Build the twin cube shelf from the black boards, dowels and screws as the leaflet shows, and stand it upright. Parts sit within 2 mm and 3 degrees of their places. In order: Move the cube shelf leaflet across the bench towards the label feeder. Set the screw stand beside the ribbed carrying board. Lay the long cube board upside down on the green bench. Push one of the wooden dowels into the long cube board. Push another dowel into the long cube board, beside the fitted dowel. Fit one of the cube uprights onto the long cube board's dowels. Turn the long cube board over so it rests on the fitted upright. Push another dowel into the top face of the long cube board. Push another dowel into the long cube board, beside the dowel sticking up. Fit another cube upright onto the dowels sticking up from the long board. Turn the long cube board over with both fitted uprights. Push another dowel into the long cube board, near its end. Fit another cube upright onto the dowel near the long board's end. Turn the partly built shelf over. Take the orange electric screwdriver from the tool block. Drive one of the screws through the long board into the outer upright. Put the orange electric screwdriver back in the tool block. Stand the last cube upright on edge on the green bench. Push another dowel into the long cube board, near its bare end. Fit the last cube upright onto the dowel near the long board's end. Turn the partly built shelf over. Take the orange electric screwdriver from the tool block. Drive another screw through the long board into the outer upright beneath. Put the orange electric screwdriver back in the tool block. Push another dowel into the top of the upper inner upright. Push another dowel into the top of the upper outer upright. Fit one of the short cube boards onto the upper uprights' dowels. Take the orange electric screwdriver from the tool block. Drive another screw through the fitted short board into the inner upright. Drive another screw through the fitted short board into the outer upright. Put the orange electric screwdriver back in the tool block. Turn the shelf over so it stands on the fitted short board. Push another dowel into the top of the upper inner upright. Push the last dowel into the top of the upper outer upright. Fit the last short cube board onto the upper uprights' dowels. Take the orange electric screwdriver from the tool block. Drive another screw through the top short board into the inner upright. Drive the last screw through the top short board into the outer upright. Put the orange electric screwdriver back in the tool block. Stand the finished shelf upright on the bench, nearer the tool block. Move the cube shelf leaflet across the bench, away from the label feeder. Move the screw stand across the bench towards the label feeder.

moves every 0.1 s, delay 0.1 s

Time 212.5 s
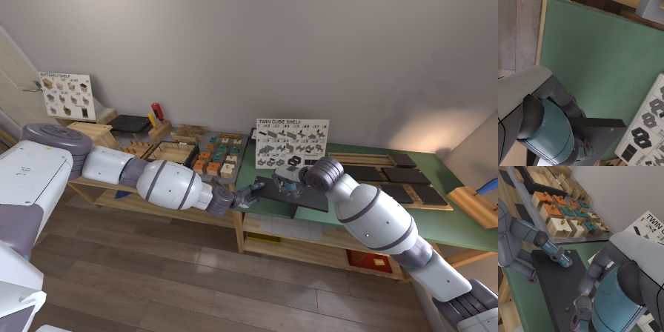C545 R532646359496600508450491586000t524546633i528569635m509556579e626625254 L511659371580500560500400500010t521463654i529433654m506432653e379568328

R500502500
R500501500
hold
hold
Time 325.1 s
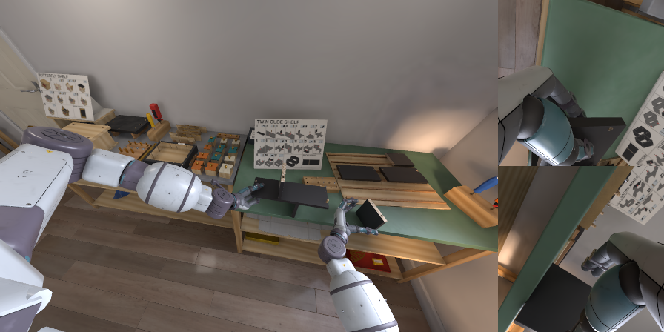C545 R625673341599500515485501599119t522486652i530628654m506630655e591655194 L511660370579500561500400500010t522462654i530432653m505432653e379570327

hold
hold
hold
R500495499499499501500t500507502i500497501m500497500
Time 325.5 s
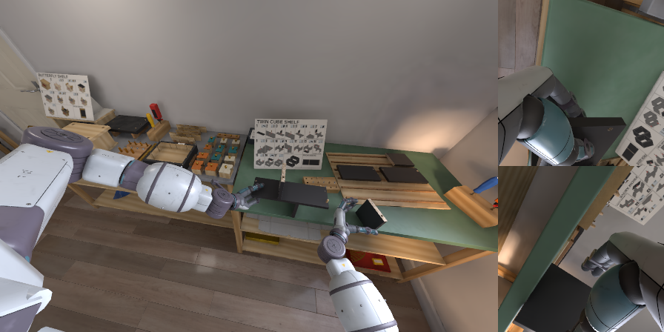C545 R625672341599500515485501599119t522486652i530628654m506630655e591655194 L511660370579500561500400500010t522462654i530432653m505432653e378570327

R501487499498497502500t500511502i500493501m500493500
R502475499496495504500t500513501i500490500m500490500e521490492
R504465499493493506500t500510500i500491499m500489500 Li499509497m501505497
R505456498491490507500i500492499m500489500
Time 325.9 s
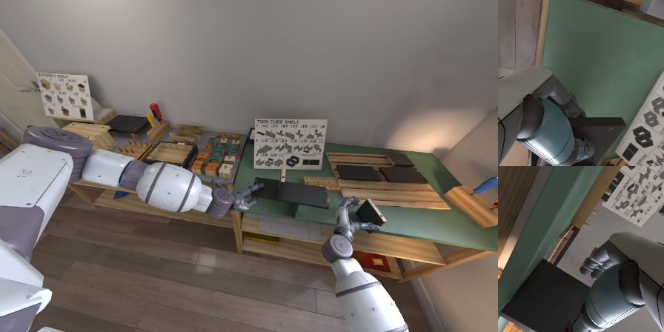C545 R625664341597506522478506597100t522499655i530617655m506620655e598651191 L511660370579500561500400500010t522462654i530432653m505432653e379570327

R505452498489489508500i500491500m500489500e554469495
R505452498488488509500t499487498i500490500m500489500e563461501 Lt501485496
R505454500488488509500i500489500m500489500e565455505
R505461499488488510500i500489500m500489500e562451506
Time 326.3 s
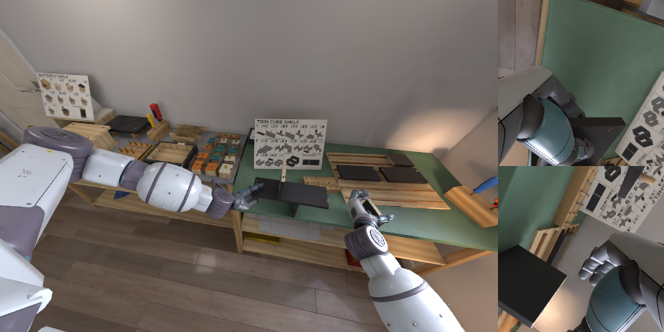C545 R626647340592519534463516591092t521496653i530607655m506608655e615641190 L511660370579500561500400500010t522462654i529432653m506431653e379570327

R506464499489488510500i500489500m500489500e559446507
R505473499488488510500i500489500m500489500
R506479499488488509500t500503501i500499500m500498500
R506485500488488509500t500509502i500499500m500500499
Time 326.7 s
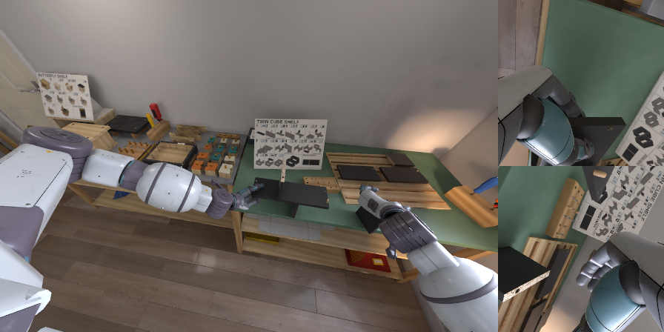C545 R628634340580538546443525578084t521490653i530594655m506594655e644614193 L511660369579500561500400500010t522462654i529432653m506431653e378570327

R506492500488488510500t500503500i500499500m500498500
R507498500487488510500t500504500i500495500m500495500
R507503500487488510500t500504499i500495500
R507507500488488510500t500508500m500496500
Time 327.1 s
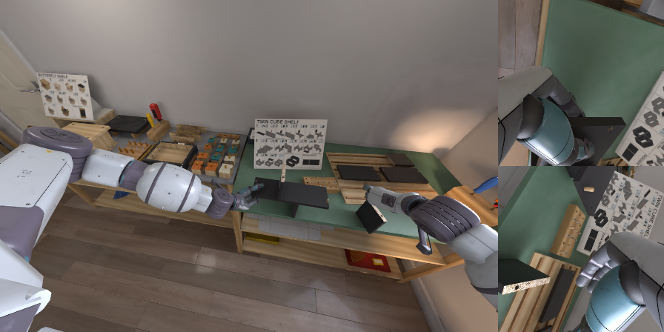C545 R629633340568554550429529564076t521496654i530592655m506592654e655595194 L511660370579500561500400500010t522462654i529432653m506431653e378570327

R507511500488488510500t500510500
R508514500488488510500t500511500
R509515501487488510500t500511500
R508515501487488510500t500511500
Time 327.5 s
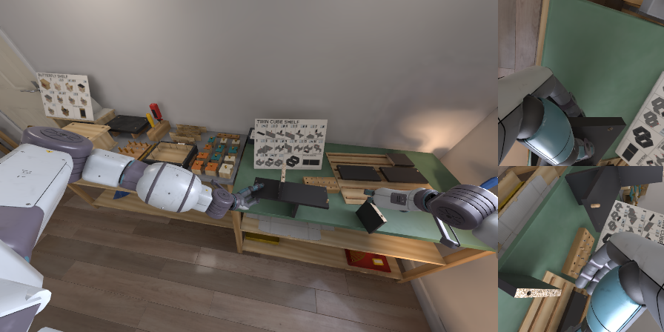C545 R630638340551570550416528546062t521508654i530590655m506589654e663575198 L511660370579500561500400500010t522462654i529432653m506431653e378570327

R508514502488488510500t500511500
R507514501488488510500t500511500
R507513501488488509500t500506500
R506510502488488509500t500505499i500496499m500498499
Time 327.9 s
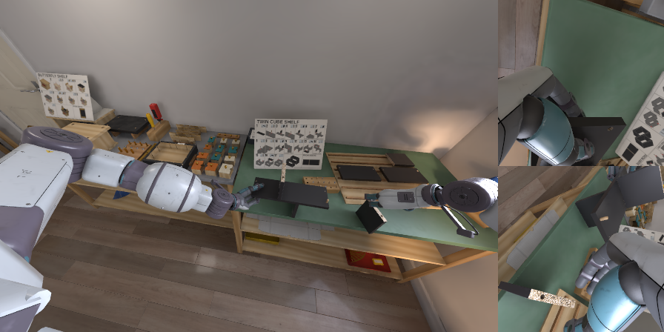C545 R632645340532583545406523526049t521521654i530590655m506589654e664576203 L511660370579500561500400500010t522462654i529432653m506431653e378570327

R506507503487488509500t500502500i500499500m499500500
R506505502487488509500t500504500m500501500
R506503502487488509500t500505499i500499500m500499500
R506501502487488508500t500502500i500501500m500501500
